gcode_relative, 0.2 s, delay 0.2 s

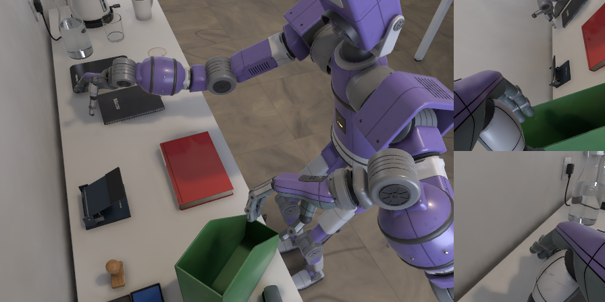R 734 -428 963, 54 4 -84, 25 -96 11, 96, tips 15 -12 123, 21 106 124, 4 106 125, -13 107 122. L 419 301 1202, 54 17 -82, -50 85 -16, 46, tips 15 -16 124, 21 -77 125, 4 -77 125, -12 -78 122. Camera 609 568 1784, -23 -60 -77, -94 34 1

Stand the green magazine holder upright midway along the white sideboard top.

T1 G91 G1 X1.4 Y0.5 Z-23.2 A0.0 B0.0 C0.5 S96.0
T2 G91 G1 X12.9 Y10.5 Z-16.6 A-2.0 B1.7 C-1.0 S35.9
T2 M100 (thumb) 0.0 -2.0 0.0
T2 M100 (index) 0.0 2.0 0.0
T2 M100 (middle) 0.0 3.0 0.0
T2 M100 (ring) 0.0 2.0 0.0
